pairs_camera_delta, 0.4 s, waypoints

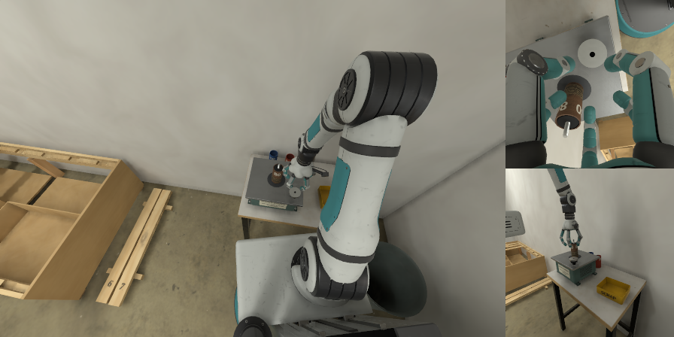R 205 53 896, 0 57 82, -99 12 -8, 67, tips 0 -42 147, 40 -13 147, 24 34 146, -24 34 146, -40 -13 146. Base. Camera 1061, 0 -57 -82

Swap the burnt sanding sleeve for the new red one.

position x=-64 y=-87 z=+12 rotation rx=-0.2 ry=+0.0 rz=+0.1 grip=+1 thumb thumb_x=+0 thumb_y=+0 thumb_z=+0 index index_x=+0 index_y=+0 index_z=+0 middle middle_x=+0 middle_y=+0 middle_z=+0 ring ring_x=+0 ring_y=+0 ring_z=+0 little little_x=-1 little_y=+0 little_z=+0
